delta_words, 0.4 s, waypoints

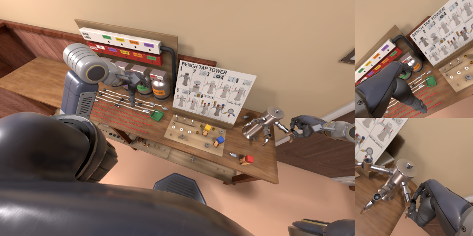R 553 516 251, 0 100 0, 17 0 99, 4, tips 18 33 106, 18 59 108, 6 45 65, -10 42 58, -21 41 52. L -161 376 358, 0 100 0, -33 0 -94, 96, tips 15 12 123, 21 -106 124, 4 -106 125, -13 -107 122, -28 -104 102. Base. Camera 1507, 0 85 53, 100 0 0

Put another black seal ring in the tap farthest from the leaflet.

R right 0 open 4t500497500i500503500m500500500r500500500l500500501 L right 0 B500500500
